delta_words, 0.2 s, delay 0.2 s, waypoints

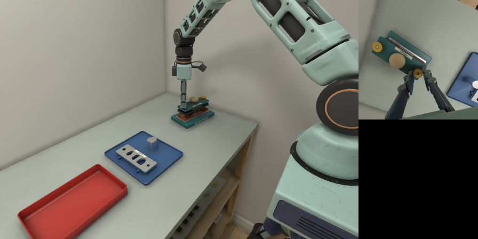R 24 402 823, 1 100 0, 1 0 -100, 26. Base. Camera 514, 1 52 86, 100 -1 0

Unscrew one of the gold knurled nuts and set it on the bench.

R up 6 away 1 tipnear 1 ccw 47 close 26 B500500500
